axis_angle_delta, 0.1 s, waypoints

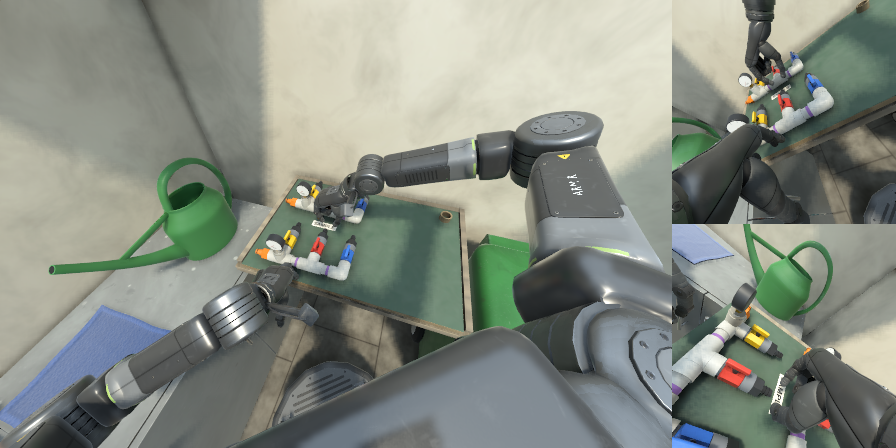R 491 -164 88, 2 -2 -100, 68 73 0, 15, tips 15 26 124, 15 68 125, 6 43 74, -10 41 65, -22 39 59. L 309 7 71, 1 0 -100, -89 46 -1, 96, tips 15 12 123, 24 -104 125, 6 -107 125, -10 -40 66, -21 -39 60. Base. Head -20 49. Camera 65 -28 600, 61 -23 -76, -35 -94 0

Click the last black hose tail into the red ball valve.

right position: 0.6 -3.7 3.0; rotation: -0.16 0.96 0.23 0.1; gripper: 1.4; thumb: 0.0 0.1 0.0; index: 0.0 -0.1 0.0; middle: 0.0 0.1 0.0; ring: 0.0 0.0 0.1; little: 0.0 0.0 0.0
left position: 1.2 3.7 3.0; rotation: 0.03 0.34 -0.94 1.7; thumb: 0.0 0.0 0.0; index: 0.0 -0.2 -0.1; middle: 0.0 -0.1 0.0; ring: 0.0 0.0 0.0; little: 0.0 0.0 0.0
base: 0.0 0.0 0.0
head: 0.2 -0.1
